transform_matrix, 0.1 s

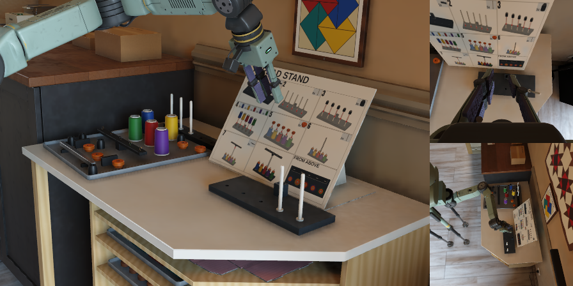R 736 -365 262, 50 0 -87, -3 -100 -1, 30. Base. Camera -231 -1182 538, 67 68 -30, 72 -69 2
matrix: 0.866 -0.027 0.499 0.736 -0.029 -1.000 -0.003 -0.365 0.498 -0.012 -0.867 0.262; gripper: 0.030
base: 0.000 0.000 0.000

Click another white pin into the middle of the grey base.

matrix: 0.867 0.008 0.498 0.757 0.001 -1.000 0.015 -0.318 0.498 -0.012 -0.867 0.260
